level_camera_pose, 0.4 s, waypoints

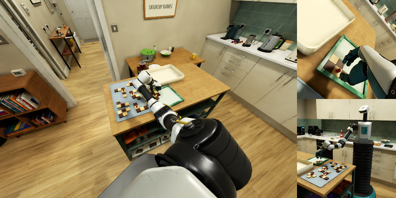R 56 583 641, 3 100 1, 83 -3 55, 26, tips 15 26 124, 24 67 125, 6 67 125, -10 40 66, -21 39 60. Base. Head -44 47. Camera 668, 0 73 68, 100 0 0
R514646410503600501583497555026t500500500i500500500m500500500r500500500l500500500 B500500500 E500500

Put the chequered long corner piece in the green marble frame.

R514640410502600502583497555027m500501500l501500499 E503499
